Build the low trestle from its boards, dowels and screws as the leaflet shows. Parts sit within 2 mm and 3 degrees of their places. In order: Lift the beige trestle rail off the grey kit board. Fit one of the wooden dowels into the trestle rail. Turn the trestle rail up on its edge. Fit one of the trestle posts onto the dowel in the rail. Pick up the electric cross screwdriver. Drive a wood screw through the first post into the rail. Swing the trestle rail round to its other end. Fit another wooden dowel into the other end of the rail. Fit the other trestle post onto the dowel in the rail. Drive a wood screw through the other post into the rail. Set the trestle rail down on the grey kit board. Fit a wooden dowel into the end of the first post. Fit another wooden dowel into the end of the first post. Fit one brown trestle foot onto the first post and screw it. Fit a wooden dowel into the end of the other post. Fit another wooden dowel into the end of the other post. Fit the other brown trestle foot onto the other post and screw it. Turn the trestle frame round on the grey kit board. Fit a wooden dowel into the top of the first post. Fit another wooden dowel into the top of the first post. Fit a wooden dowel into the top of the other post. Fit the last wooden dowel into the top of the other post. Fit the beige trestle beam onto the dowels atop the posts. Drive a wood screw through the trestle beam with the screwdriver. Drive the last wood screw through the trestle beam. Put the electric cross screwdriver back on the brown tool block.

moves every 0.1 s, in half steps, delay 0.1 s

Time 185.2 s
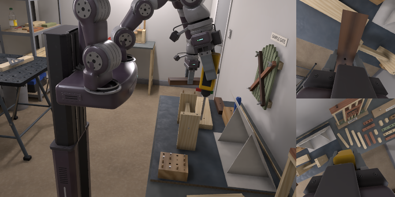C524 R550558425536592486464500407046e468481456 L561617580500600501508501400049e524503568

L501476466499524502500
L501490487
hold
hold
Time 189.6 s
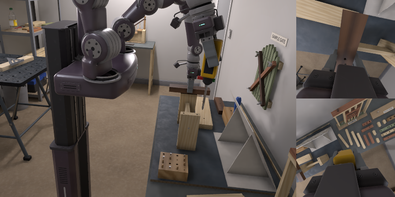C524 R550548425536592486464500407046e468471456 L562628572500600500490500401049e535507566

L496530502
L496532502
L496536502
L496540502
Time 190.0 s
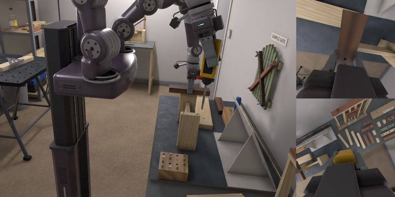C524 R550548425536592486464500407046e468471456 L562629572501600500490500401050e536508567

hold
hold
hold
L496514502
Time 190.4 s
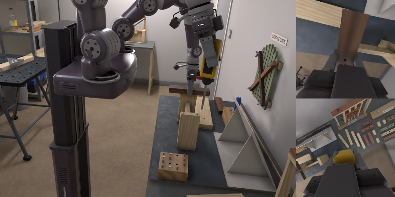C524 R550548425536592486464500407046e468471456 L562630572501600500490500401049e537509567

L496502502497498503516
L496500502
hold
L496496502500500500500
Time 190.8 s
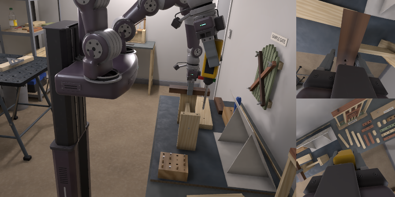C524 R551548425536592486464500407046e468471456 L562631572500600499490499400065e536509567

hold
hold
hold
hold
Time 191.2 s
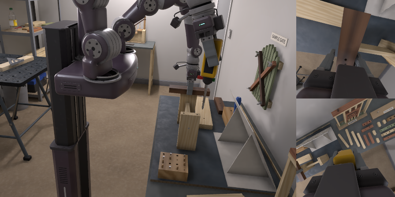C524 R550548425536592486464500407046e468471456 L561630572500600499490499400065e536509567

hold
hold
R495522517500494500500 L497476500
R495550536497486500500 L497454500
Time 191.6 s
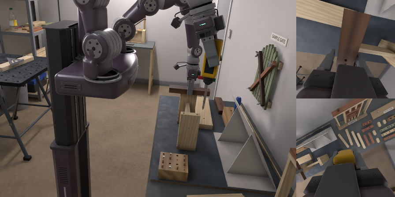C524 R551548426536592486464500407046e468471456 L562630572500600499490499400065e536509567

R496572553497480500500 L497440503
R497582561499478502500 L491440513500496500500
R497590567499476502500 L476450545499484502500
R497594570500474500500 L461468578499472502500
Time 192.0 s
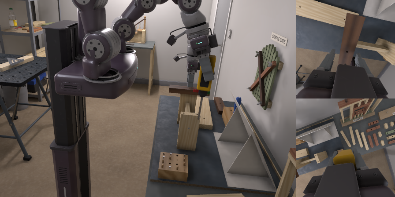C524 R551564437537592489477497403046e472473456 L561618575501600499493499400065e531500566

R496596574500472500500 L450488600500466503500
R495596573500472500500 L447504608502464501500
R496596571500472500500 L447516605502464501500
R497596570500472500500e579540513 L448522598502466501500
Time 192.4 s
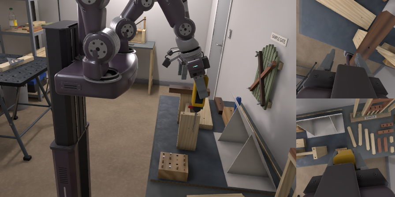C524 R551585451539592496497497400046e483478456 L551616595500600499517499402065e524497578

R497596570502472501500e565556520 L456522584502470501500e491514540
R497596570503474500500e550570522 L463518566503476500500e489514552
R496592568504474498500e545572524 L476510540e495508533
R493586563504474498500e553564525 Le498502514
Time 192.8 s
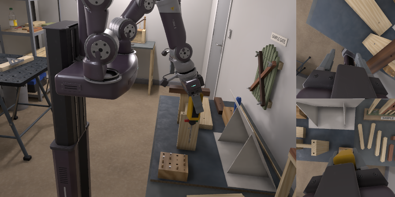C524 R552606465539592504516497401046e496489460 L542620611500600499536499407065e520501591

R493572550504480501500e548554524 L496500499500498500500e503502503
R495554536503486503500
R496532523502490501500
R495516512501494498500
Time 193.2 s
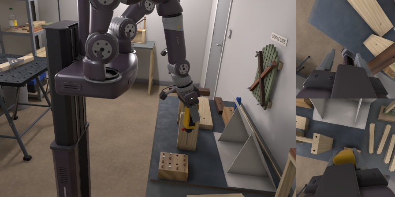C524 R552620475537592511529499404046e505501465 L542620612500600499537499407065e519501593

R496504505
hold
hold
hold
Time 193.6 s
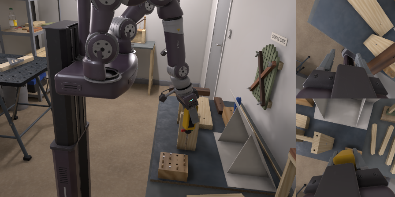C524 R552621477538592512531500405046e506503465 L542620612500600499537499407065e519501593

hold
hold
R495498496
R497498495 L498498499
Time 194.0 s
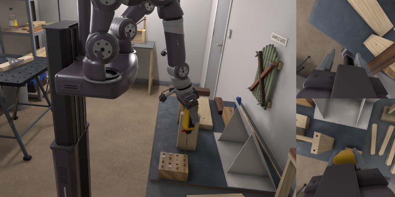C524 R552621477537592512531500405046e506503465 L542620612500600499537499407065e520501593

hold
hold
hold
R499514504
R499530510
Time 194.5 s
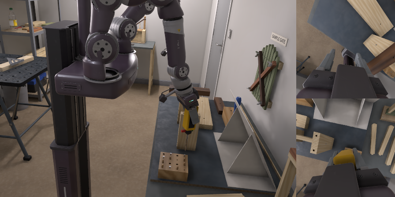C524 R552622476537592512531500405046e506503465 L542621612500600499537499407065e520501593

R498530509
R497518503
R496512499
R495512496
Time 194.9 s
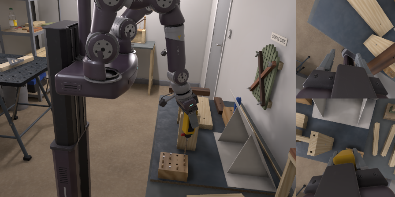C524 R552628478537592512531500405046e509509467 L542621612500600499537499407065e520501593

hold
R497506497 L498498496
hold
R497502497
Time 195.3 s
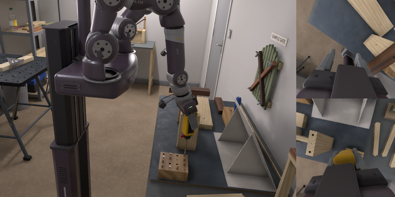C524 R552629478538592512531500405046e510510467 L542621612500600499537499407065e520501593

hold
hold
hold
hold
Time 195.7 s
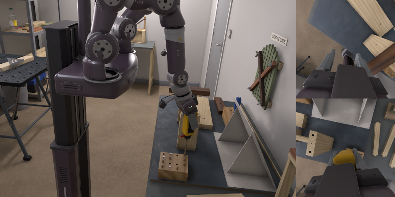C524 R552629478538592512531500405046e510510467 L542621612500600499537499407065e520501593

hold
hold
hold
hold
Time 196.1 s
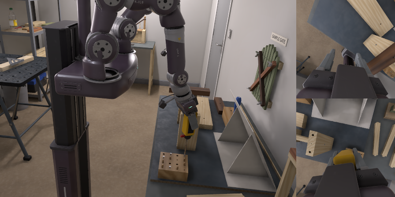C524 R552629478537592512531500405046e510510467 L542621612500600499537499407065e520501593

hold
hold
R497500497
R497492497
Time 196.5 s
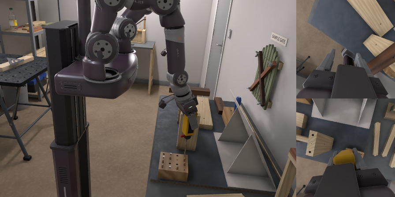C524 R552629478537592512531500405046e510510467 L542621612500600499537499407065e520501593

R497480497
R498462499
R496448499
R494436500
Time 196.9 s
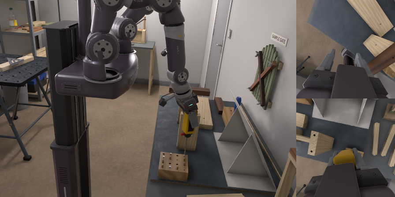C524 R552625478537592512531500405046e508507466 L543621612500600499537499407065e520501593

R492428501500498500500
R483410507
R477396514498498499500
R481400521498496499500
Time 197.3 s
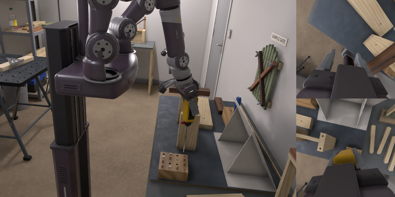C524 R550610479537592512531500405046e501494466 L542621612500600499537499407065e520501593

R490410529498494499500
R501416538497492500500
R518412556496490499500
R527414575497488497500 L498498499
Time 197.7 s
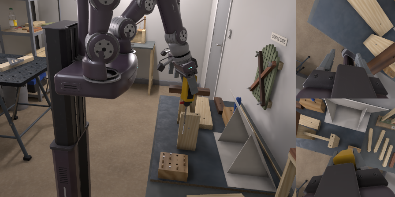C524 R548590485537592511535497406046e492478467 L542620612500600499537499407065e520501593

R531424592497484497500
R532434603497484497500
R531446610500484497500
R529454616501484498500
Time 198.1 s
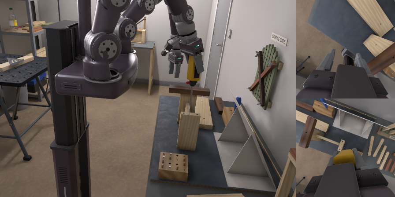C524 R554575503537592511544493410046e489474472 L542620612500600499537499407065e520501593

R525460620501482498500
R518466622503482500500
R509474626504480501500
R502478627506480500500
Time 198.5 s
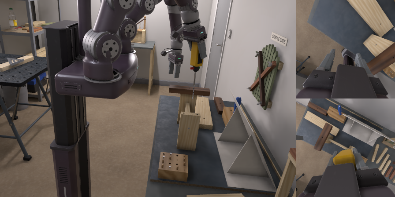C524 R560567527536592515554493416046e492477482 L542621612500600499537499407065e520501593

R498482626506480500500
R495488626506478502500
R496500622507476504500
R503508609507478504500
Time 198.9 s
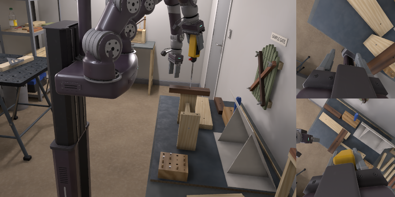C524 R560564554531592522565496424046e497485494 L542620612500600499537499407065e520501593

R519518575506484502500
R531520543504490501500
R525514520503494500500
R512504508
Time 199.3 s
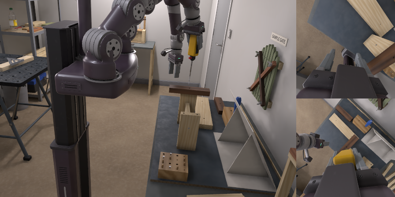C524 R564568571526593528574500433046e504497504 L542621612500600499537499407065e520500593

R502498501
hold
R496496499
hold
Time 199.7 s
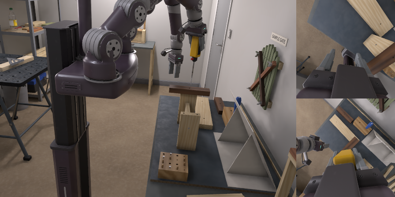C524 R565569573526592529575500434046e505499506 L542620612500600499537499407065e520500593

hold
hold
hold
hold
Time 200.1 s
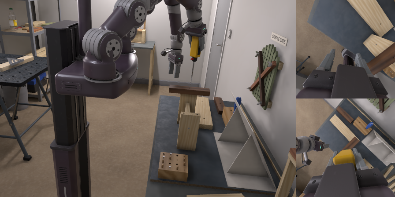C524 R566569573526592529575500434046e505499506 L542621612500600499537499407065e520500593

R495494496
hold
R495496496
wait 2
R495508506
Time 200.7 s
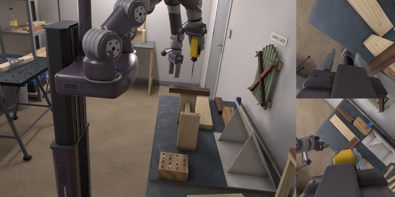C524 R565569573526592529575500434046e505499505 L542621612500600499537499407065e520500593

R494518513
R494520510
R495514503
R497512497
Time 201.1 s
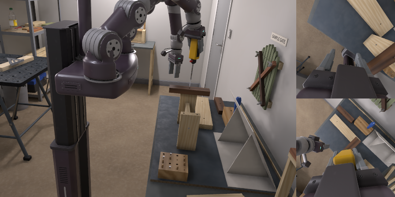C524 R565573575526592529575500433046e506502507 L542621612500600499537499407065e520500593

R495510496
R495504496
R495498496
hold
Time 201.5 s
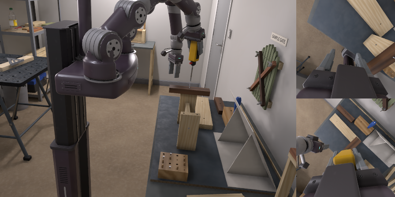C524 R565575575526592529575500434046e506502508 L542620612500600499537499407065e520500593

hold
R497508497
R497522497
R495528496
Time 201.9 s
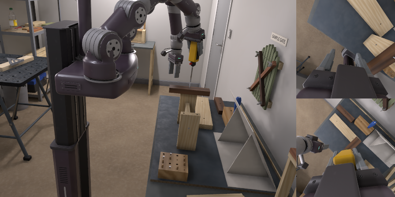C524 R565577575526592529575500434046e506503508 L542620612500600499537499407065e520500593

R495526496
R495520496
R497512497
R497506497
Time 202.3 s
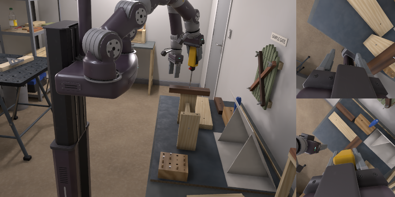C524 R565583575526592529575500434046e507505509 L542621612500600499537499407065e520500593

R495510496
R495516496
R497520497
hold
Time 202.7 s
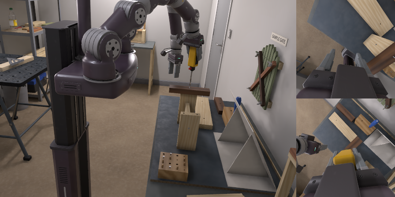C524 R565583575526592530575500434046e507505509 L542620611500600499537499407065e520501593

hold
R498522496
hold
hold
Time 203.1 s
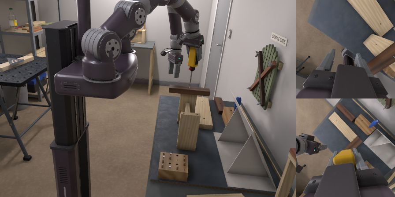C524 R565583575526592529575500434046e507505509 L542620612500600499537499407065e520501593

hold
hold
R497520497
R497520497
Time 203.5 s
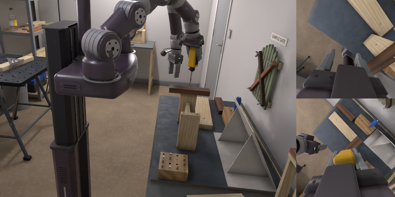C524 R565583575526592529575500434046e507505509 L542620612500600499537499407065e520501593

hold
R498520496
hold
R500520497
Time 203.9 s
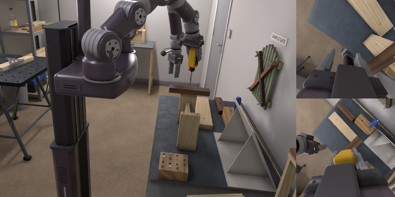C524 R565584575526592529575500434046e507505509 L542620612500600499537499407065e520501593

hold
hold
R497520497
hold
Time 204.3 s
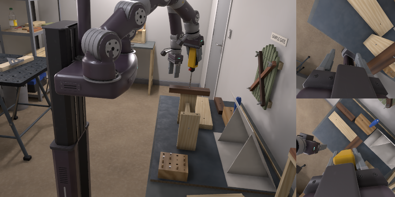C524 R565584575526592529575500434046e508506509 L542620612500600499537499407065e520501593

hold
R498520496
hold
hold
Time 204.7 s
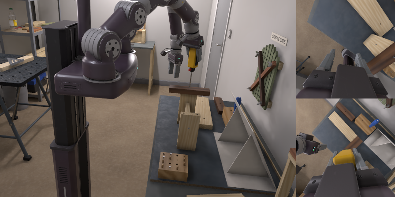C524 R565584575526592529575500434046e507506509 L542620612500600499537499407065e520501593

hold
R500520497
hold
R497520497
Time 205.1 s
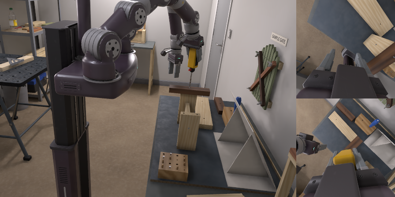C524 R565584575526592529575500434046e508506509 L542620612500600499537499407065e520501593

hold
R498520496
hold
hold
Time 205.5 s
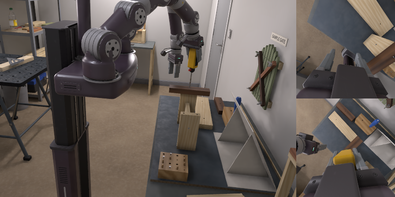C524 R565585575526592529575500434046e508506509 L542620612500600499537499407065e520501593

R497520497
hold
R498520496
R498522496
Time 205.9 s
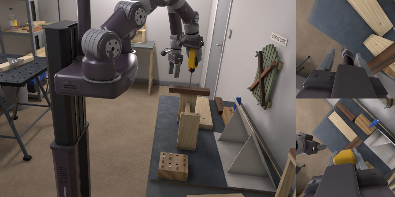C524 R565585575526592529575500434046e507506509 L542620612500600499537499407065e520501593

hold
hold
hold
hold
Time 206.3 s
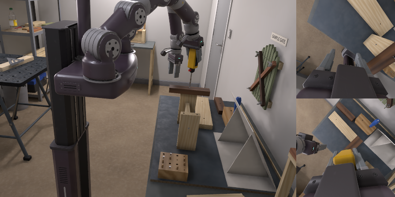C524 R565585575526592530575500434046e508506509 L542620612500600499537499407065e520501593

hold
hold
R498522496
R498524496
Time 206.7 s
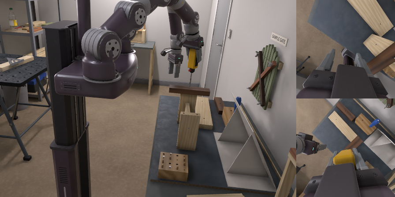C524 R565585575526592530575500434046e508506509 L542620612500600499537499407065e520501593

hold
hold
R500524497
hold
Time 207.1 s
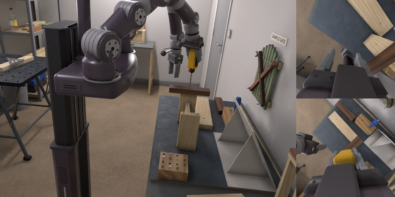C524 R565585575526592530576500434046e508506509 L542620612500600499537499407065e520501593

R498524496
hold
R498524496
hold
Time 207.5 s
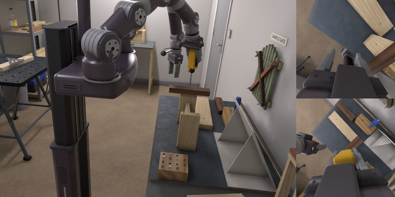C524 R565586575526592530576500434046e508506510 L542620612500600499537499407065e520501593

R500526497
hold
hold
hold
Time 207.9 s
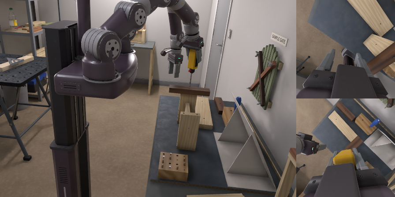C524 R565586575526592529576500435046e508507510 L542620612500600499537499407065e520501593

R498526496
hold
hold
hold
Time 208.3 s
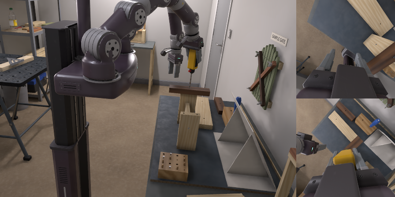C524 R565586575526592530576500435046e508507510 L542620612500600499537499407065e520501593

R498526496
hold
R498526496
hold
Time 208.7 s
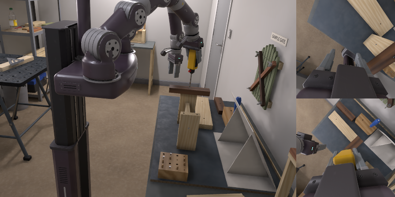C524 R565586575526592530576500435046e508507510 L542620612500600499537499407065e520501593

R500526497
hold
R498526496
R498528496
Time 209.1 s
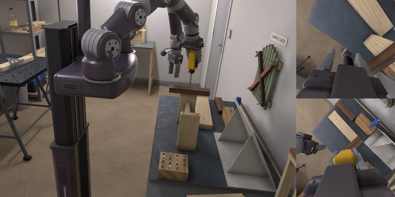C524 R565587575526592529576500435046e508507510 L542620612500600499537499407065e520501593

hold
hold
hold
R498528496
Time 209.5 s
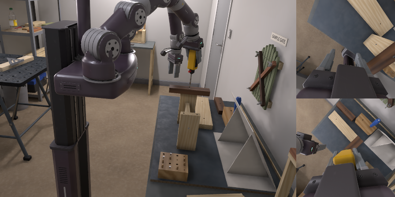C524 R565587575526592530576500435046e508507510 L542620612500600499537499407065e520501593

hold
R498528496
hold
hold
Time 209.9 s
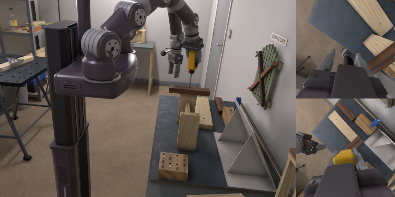C524 R565587575526592530576500435046e508507510 L542620612500600499537499407065e520501593

hold
hold
hold
hold
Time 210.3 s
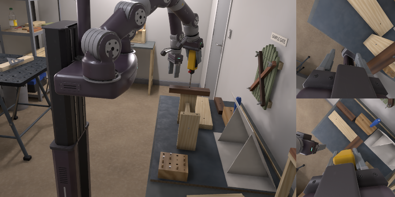C524 R565587575526592530576500435046e508507510 L542620612500600499537499407065e520501593

hold
hold
hold
R498528496
